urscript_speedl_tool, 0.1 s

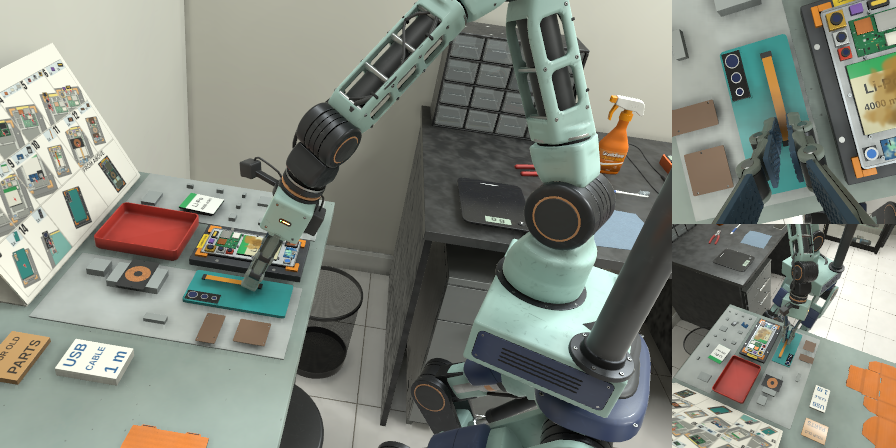R -68 583 716, -34 94 4, 12 0 99, 9. Base. Camera 1444, 6 55 83, 99 -11 0

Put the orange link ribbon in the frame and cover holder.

speedl(in_tool([-0.006, -0.001, 0.022, 0.00, 0.00, 0.00]), a=5)
rq_move(243)
set_base([0.000, 0.000, 0.00])
